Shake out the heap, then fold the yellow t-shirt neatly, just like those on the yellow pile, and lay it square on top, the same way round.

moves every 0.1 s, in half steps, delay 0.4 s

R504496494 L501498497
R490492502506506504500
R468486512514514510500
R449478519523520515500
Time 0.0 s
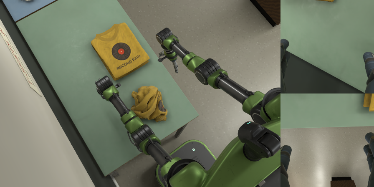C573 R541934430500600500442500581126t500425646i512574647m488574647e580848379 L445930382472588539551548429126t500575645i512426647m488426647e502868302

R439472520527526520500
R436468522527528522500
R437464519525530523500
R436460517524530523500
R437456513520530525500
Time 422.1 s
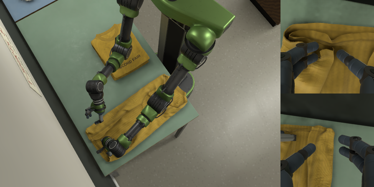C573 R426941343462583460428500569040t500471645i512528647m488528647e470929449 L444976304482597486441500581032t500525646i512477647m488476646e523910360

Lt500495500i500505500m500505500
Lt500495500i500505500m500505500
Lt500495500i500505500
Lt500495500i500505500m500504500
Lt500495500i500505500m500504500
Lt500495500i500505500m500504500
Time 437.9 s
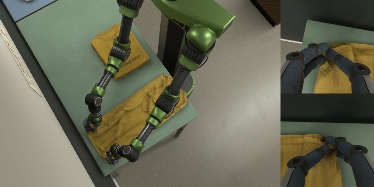C573 R417967333457583465437500577000t500501643i512506648m488517644e467926444 L450967287458585468440500580000t500506646i512494648m488492647e533917361

L501496502
Rt500507497
hold
hold
hold
R501498502
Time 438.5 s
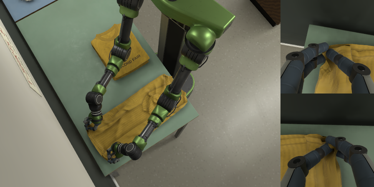C573 R417963334456582464437500577000t500501643i512506648m488517645e468927446 L451963287454582465440500580000t500506646i512494648m488493647e536920364

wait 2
R505484507499500503500 L507482508499500503500
R514460514496498506500 L520460518496498506500
R520440520493498509500 L529440527493496509500
R524428525491496510500 L536428534492496512500
R525426527492496512500 L537424535492496512500
R525424527490496512500 L537424535492496512500
R525430527491496510500 L535428536491496510500t500485493i500513494m500513495
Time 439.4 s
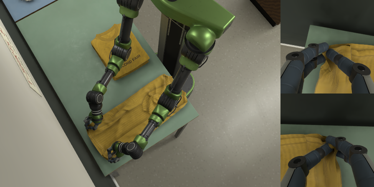C573 R418960335455581463436500577000t500502643i512506649m488517645e469927446 L452960289453581464439500579000t500506646i512494648m488493647e537921365

R526434529493496509500 L537434537493496509500t500483492i500515493m500515494
R528438530494496507500 L538438539492496507500t500481490i500517492m500516493
R531438531494496507500 L538440539494498507500t500487494i500512495m500511495
R531438531494496507500 L538438539494498507500t500488494i500511495
R529440532492496507500 L538440539495498508500
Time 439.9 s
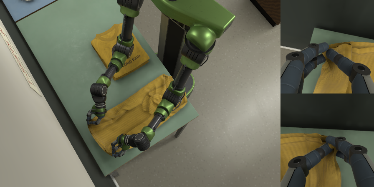C573 R423945340450575456434500575000t500502643i512506649m488517645e473930452 L459945295448574458437500578000t500506646i512494648m488493647e544927374

R529440532492496507500 L538440539495496508500
R529440532494494507500 L538440539494496507500
R525452527496496506500 L531452531495498504500
R515468518 L518470521
L508486510499500503500
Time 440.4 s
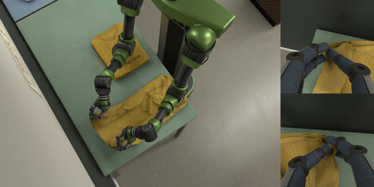C573 R429933345448570451432500573000t500502643i512506649m488517645e475932457 L467933302445570454435500576000t500506646i512494648m488493648e549931380

hold
hold
hold
hold
B496501499
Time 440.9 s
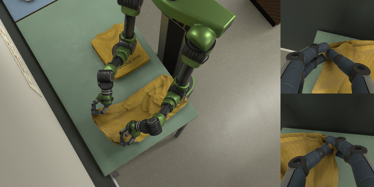C573 R433925349447567448430500572000t500502643i512506649m488517645e477933459 L471925307444567451434500575000t500506646i512494648m488493648e552933384

B489504497
B481508495
B473511494
R508496504 B465514492
B458516490
B452519488
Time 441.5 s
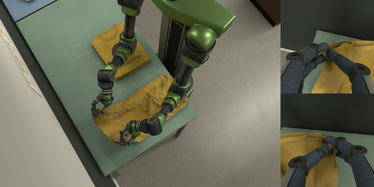C573 R433926350447567449431500572000t500502643i512506649m488517645e479933460 L472926308444567451435500576000t500506646i512494648m488493648e554933385

B448521487
B444523486
B440524486
B437525485
B436525485
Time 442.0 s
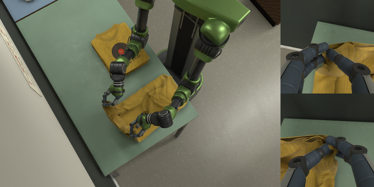C573 R450925363445567451433500574000t500502643i512506649m488517645e499933472 L487925320442567453437500578000t500506646i512494648m488493648e571933394

B436525485
B438525485
B440524485
B442523486
B446522487
